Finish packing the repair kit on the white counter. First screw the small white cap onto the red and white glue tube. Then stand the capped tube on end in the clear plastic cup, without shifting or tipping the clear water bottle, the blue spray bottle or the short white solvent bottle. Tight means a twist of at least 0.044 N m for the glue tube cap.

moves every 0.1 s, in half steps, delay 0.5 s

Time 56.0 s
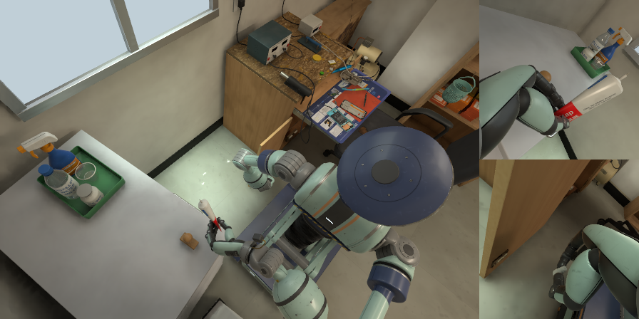C561 R580900422500600500555500584002t518534606i519556608m506545563r490543556e533780404 L501713304469542586588479542007t515465625i521443626m504444625r487448622e599703221

R500458502e494456497 Le500492498
R502458500e495458495 Le502492498
R502458500e495458495 Le502490498
R500458500e494456497 Le502490498
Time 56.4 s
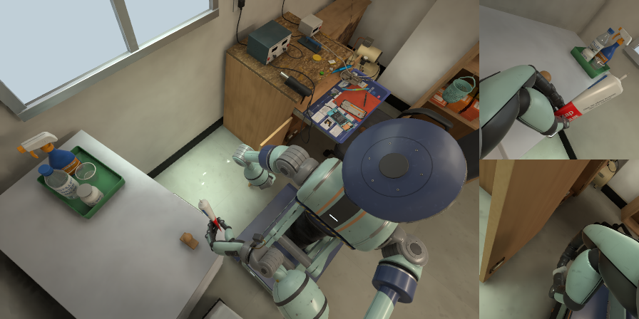C561 R580890421500600500555500584002t518534606i519556608m506545563r490543556e533770405 L501713304469542586588479542007t515465625i521443626m504444625r487448622e600700220

R500460502e494458497 Le502492500
R502458502e494458497 L502498502e502490500
R500458500e494458497 Le502488500
R500460500e495458495 Le504488501
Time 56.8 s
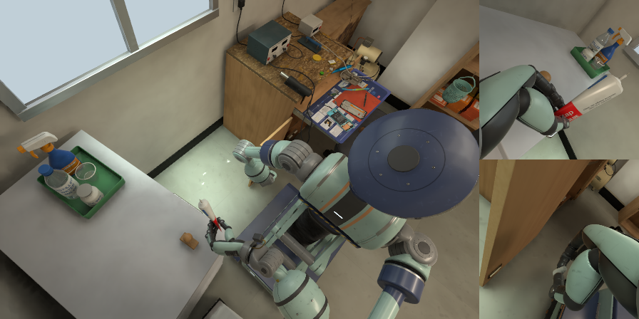C561 R580880421500600500555500584002t518534606i519556608m506545563r490543556e533761405 L501713304469542586588479542007t515465625i521443626m504444625r487448622e600697220

R502458500e495458495 L504500503e504488503
R502458500e495456495 Le504486503
R500458500e495458495 Lt501482494m500500501e504484503
R500460500e495458495 Le504484503
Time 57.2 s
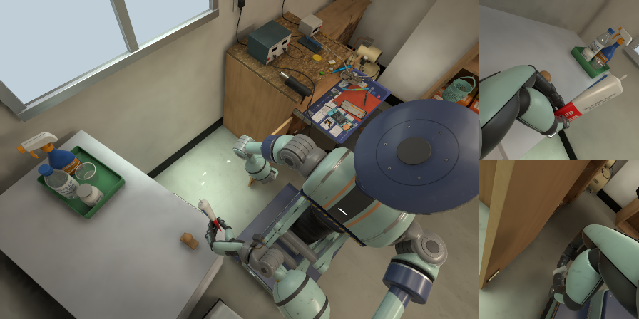C561 R580871422500600500555500584002t518534606i519556608m506545563r490543556e533752405 L501713304469542586588479542007t515465625i521443626m504444625r487448622e600695220

R502460500e495458495 Le503484505
R502462502e497460495 Le503484505
R502462502e497460495 Le503482505
R502464500e497460493 Le503480505
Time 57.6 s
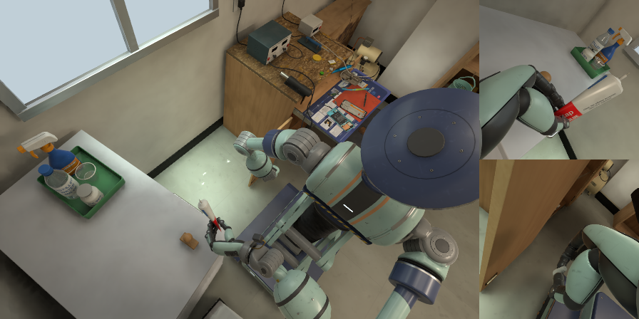C561 R580862421500600500555500584002t518534606i519556608m506545563r490543556e533743405 L501713304469542586588479542007t515465625i521443626m504444625r487448622e601692220

R502466500e497462491 Le503480505
R500468500e495466493 L502498502e501480504
R500468500e493468495 Le501482504
R502470500t501504498i501493496e493470495 Le501484504
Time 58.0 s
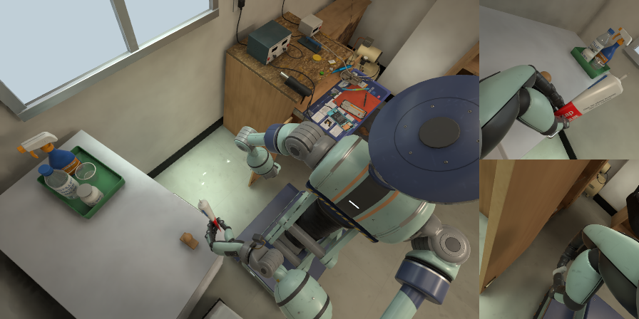C561 R580854422500600500555500584002t518534606i519556608m506545563r490543556e533734404 L501713304469542586588479542007t515465625i521443626m504444626r487448622e602690221

R502472502e493472495 Le499482504
R500476500e492474497 Le499482504
R500478500e492476497 Lm500501499e500482502
R502478502e492478497 Le498482502
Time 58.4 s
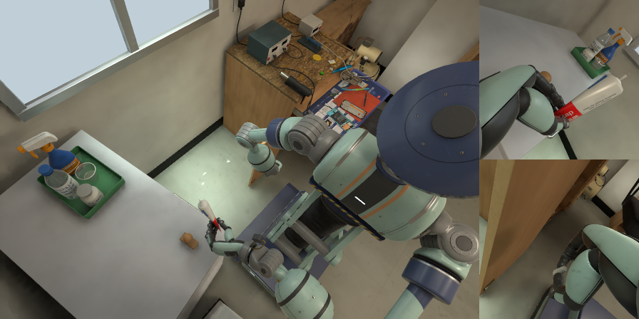C561 R579846421500600500555500584002t518534606i519556608m506545563r490543556e534726404 L501713304469541586588479542007t515465625i521443626m504444626r487448622e603687223

R502480502e493480495 Le498482502
R502484500e493484495
R502486500e493486495
R502488500e492488497
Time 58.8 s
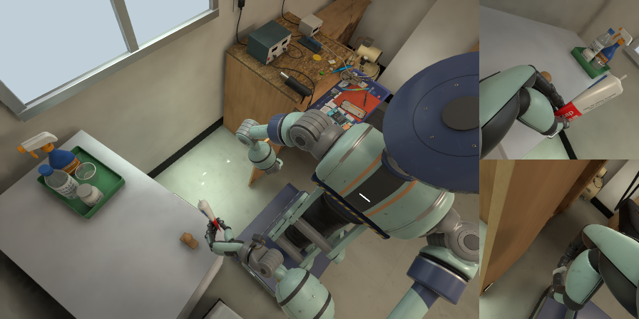C561 R579841421500600500555500584002t518534606i519556608m506545563r490543556e534721404 L501713304469542586588479542007t515465625i521443626m504444626r487448622e604686224

R500490500e492490497
hold
R500496502
hold
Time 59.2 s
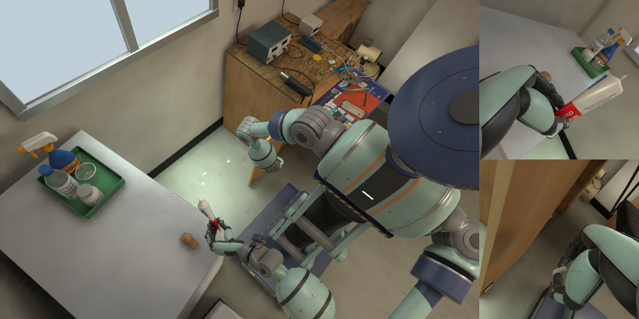C561 R580837421500600500555500584002t518534606i519556608m507545563r490543556e534718404 L501713304469542586588479542007t515465625i521443626m504444625r487448622e604684225

hold
hold
R493494493
R482486485500504502500
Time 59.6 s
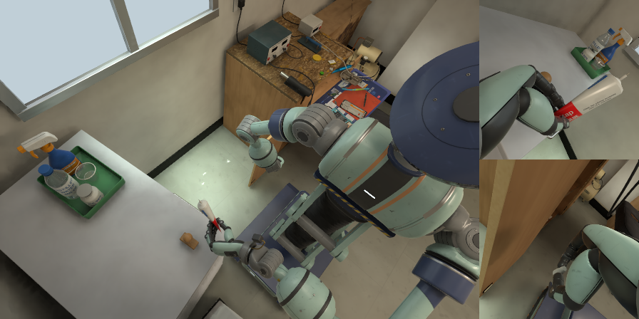C561 R579835421500600500555500584002t518534606i519556608m506545563r490543556e534716404 L501713304469542586588479542007t515465625i521443626m504444625r487448622e604684225

R469480475500508500500
R462474470500508500500
R450466458500510500500
R441458451500512500500
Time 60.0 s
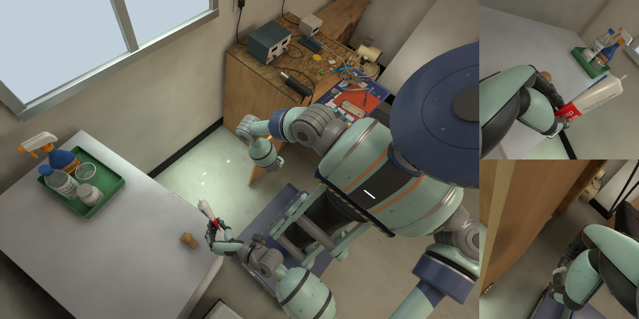C561 R579835421500600500555500584002t518534606i519556608m507545563r490543556e533716404 L501713304469542586588479542007t515465625i521443626m504444625r487448622e604684225

R430454443500516500500
R426452440500518500500
R425446444500518500500
R427442449498520500500
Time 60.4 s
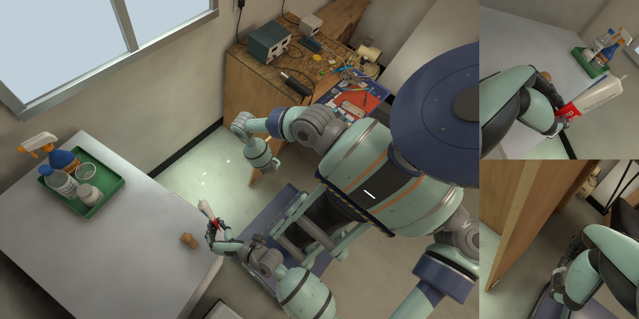C561 R570829414500600500560500580002t518534606i519556608m506545563r490543556e525710405 L501713304469542586588479542007t515465625i521443626m504444625r487448622e604684225

R428438453498524500500
R429432459500526500500
R430426465500528500500
R432422470500532500500
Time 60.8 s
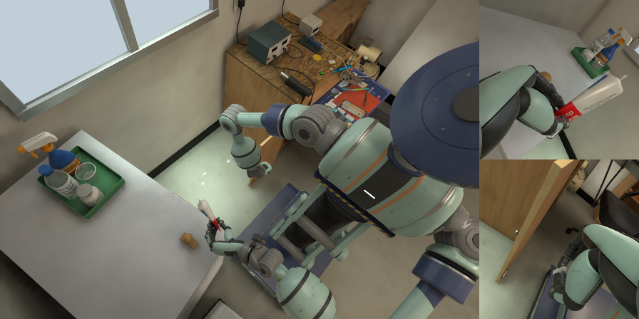C561 R555819401500600501570500572002t518534606i519556608m507545563r490543556e514699405 L501713304469542586588479542007t515465625i521443626m504444625r487448622e604684225

R435418476500534500500
R434414482500536500500
R436414484500536500500t499504499
R434412482500536500500
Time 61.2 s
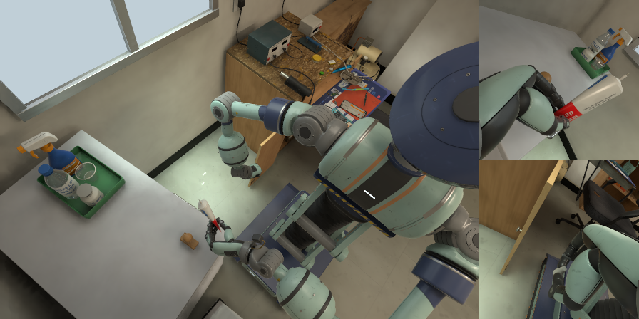C561 R539804392500600500582500557002t518534606i519556608m507545563r490543556e507685410 L501713304469542586588479542007t515465625i521443626m504444625r487448622e604684225

R436412482498536498500
R438414483498538498500
R442414481500538498500
R446416480501536496500
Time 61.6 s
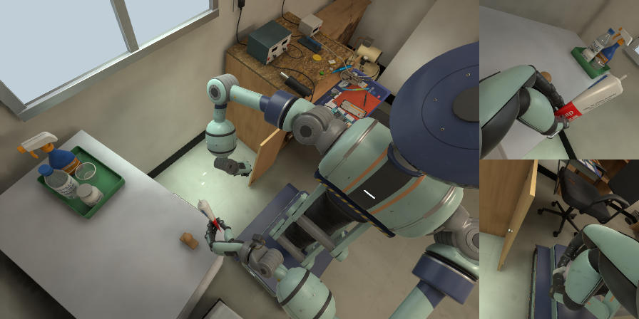C561 R525786387499600501594501533002t518534607i519556608m507545563r490543556e506668416 L501713304469542586588479542007t515465625i521443626m504444625r487448622e604684225

R448416480501536496500
R453418479501536494500
R457418477501536492500
R461420476501534492500
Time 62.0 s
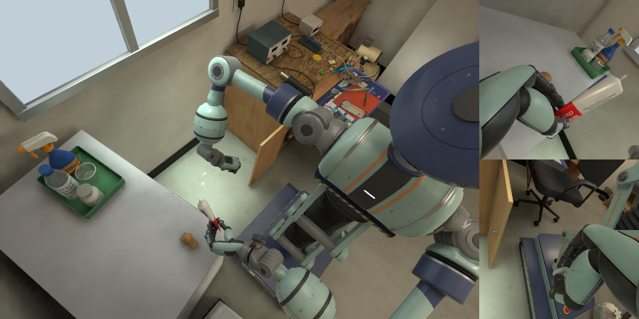C561 R511767382500600500600500505002t517533607i519556608m507545563r490543556e508653421 L501713304469542586588479542007t515465625i521443626m504444625r487448622e604684225

R463420474501534490500
R468422473500534488500
R472422472500536488500
R476424472500534488500
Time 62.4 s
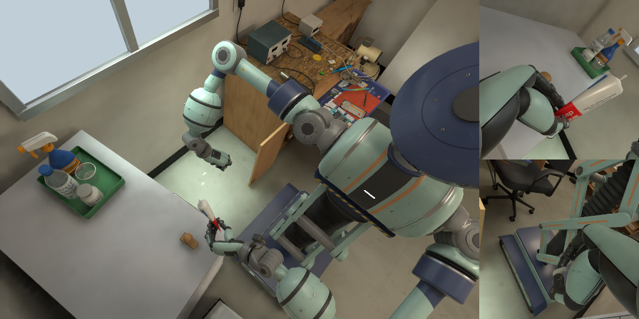C561 R501749377505600500598496479002t517533607i519556608m507545563r490543556e511645424 L501713304469542586588479542007t515465625i521443626m504444625r487448622e604684225

R478424472500534486500
R482424471500534486500
R482424469500534486500e496516499
R482424469500534484500
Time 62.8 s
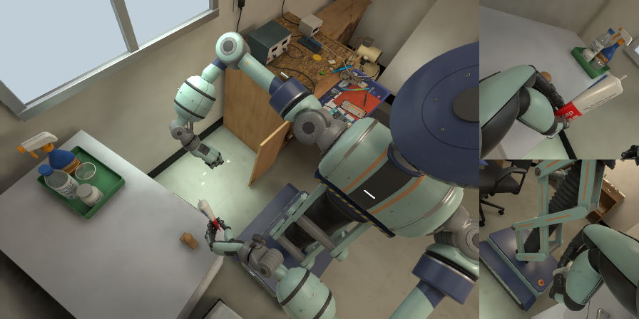C561 R494732370512599499588488454002t517533607i519556608m507545563r490543556e513640426 L501713304469542586588479542007t515465625i521443626m504444625r487448622e604684225

R482424469500534484500
R482424469500534486500t501505497
R483426465500532486500
R488430460500532486500
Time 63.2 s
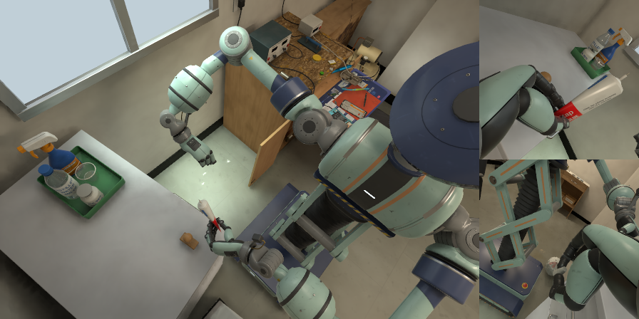C561 R489715363522597494571480433002t517533607i519556608m507545563r490543556e516638428 L501713304469542586588479542007t515465625i521443626m504444625r487448622e604684225

R493434448500532486500
R497438437498532488500
R503444424498532488500
R508448418500530488500
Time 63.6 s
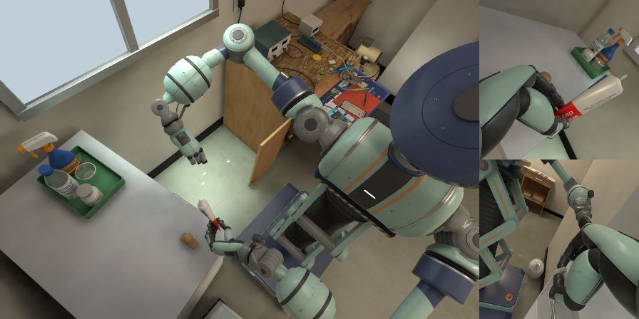C561 R485698355530595488550474417002t518534607i519556608m507545563r490543556e517637429 L501713304469542586588479542007t515465625i521443626m504444625r487448622e604684225

R510454419500528488500
R509462425499526490500
R511484437499520492500
R514502449497514493500
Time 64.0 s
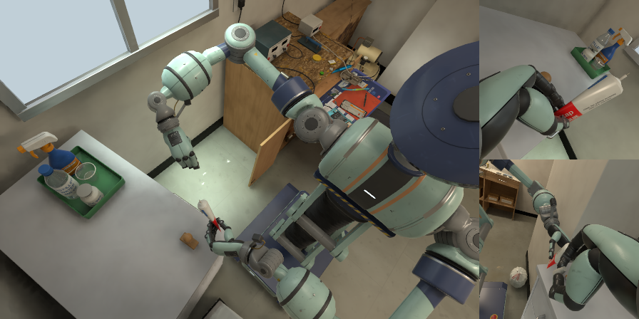C561 R484685340536591480525470408002t518534607i519556608m507545563r490543556e517637429 L501713304469542586588479542007t515465625i521443626m504444625r487448622e604684225

R514518462498510498500
R514524472498506500500
R513522480498504498500
R510516487
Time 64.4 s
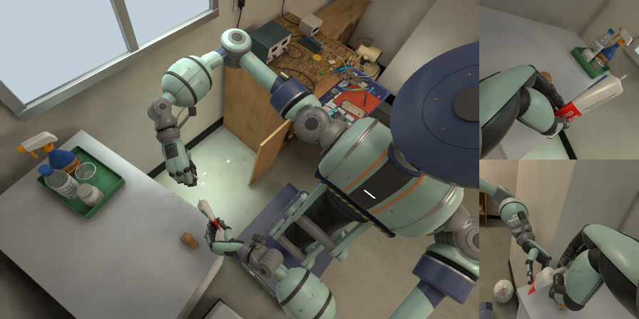C561 R485678323539588474506470405002t518534607i519556608m507545563r490543556e513640426 L501713304469542586588479542007t515465625i521443626m504444625r487448622e604684225

hold
R504502503
hold
hold
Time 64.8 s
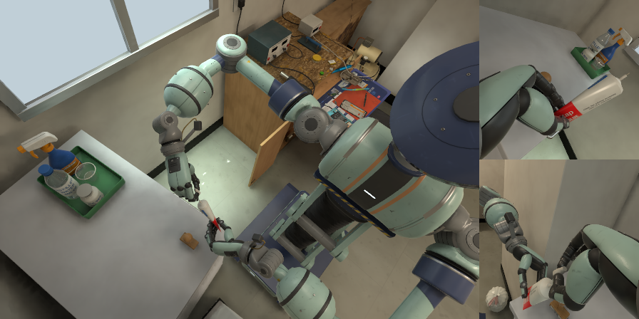C561 R488682315540587471500469405002t518534607i519556608m507545563r490543556e510643423 L501713304469542586588479542007t515465625i521443626m504444625r487448622e604684225

hold
hold
R503498507
hold
hold
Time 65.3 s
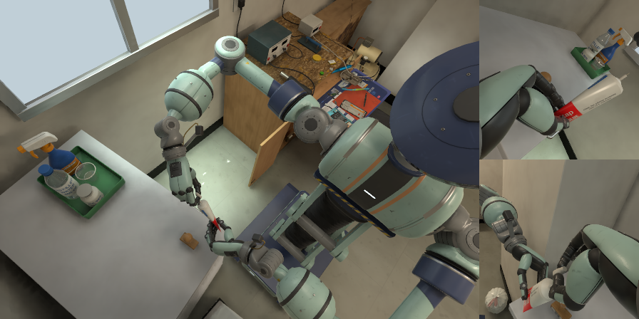C561 R488683314540587471499469405002t518534607i519556608m507545563r490543556e510643423 L501713304469542586588479542007t515465625i521443626m504444625r487448622e604684225

hold
R499506506
R495512507500500502500
R495514507
R495514507
R499508506498502500500
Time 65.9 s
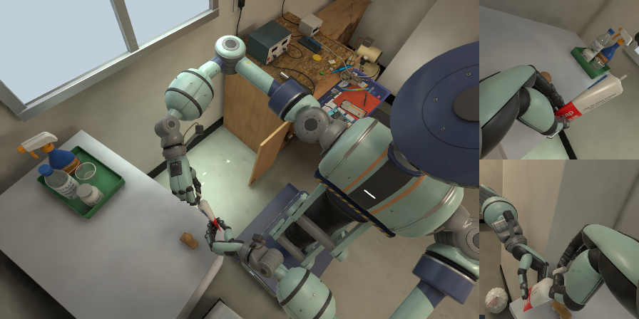C561 R488683315540587471499469405002t518534607i519556608m507545563r490543556e510643423 L501713304469542586588479542007t515465625i521443626m504444625r487448622e604684225

R501502504
hold
hold
hold
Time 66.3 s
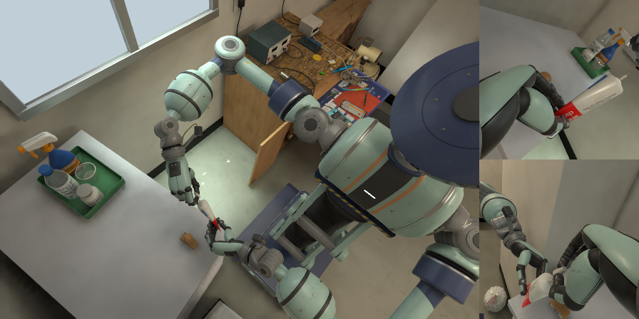C561 R486686315539587471499469405002t518534607i519556608m507545563r490543556e510643423 L501713304469542586588479542007t515465625i521443626m504444625r487448622e604684225

R506502503
R508506501502498500500
R508510499
R506510499
R506508501 Lm500501499r501501500
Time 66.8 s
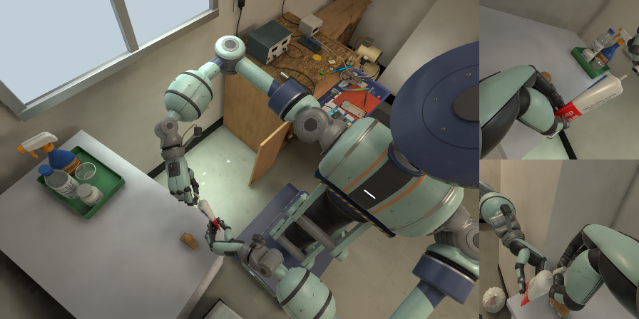C561 R486686316539587470498468405002t518534607i519556608m507545563r490543556e510643423 L501713304469542586588479542007t515465625i521443626m504444625r487448622e604684225

R508508501
R508508501
R506506501489480508500
R506504503475446519500
